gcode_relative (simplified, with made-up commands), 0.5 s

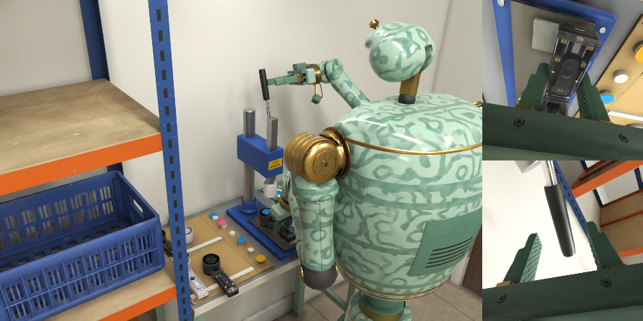R 543 82 483, 5 100 -6, -96 6 28, 55. L 333 150 54, 27 5 -96, -20 98 -1, 35. Base. Camera -699 732 930, 81 -35 -47, -39 -92 0

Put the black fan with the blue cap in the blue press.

T2 G91 G1 X10.9 Y-17.3 Z-23.4 A0.0 B0.0 C0.0 S29.0
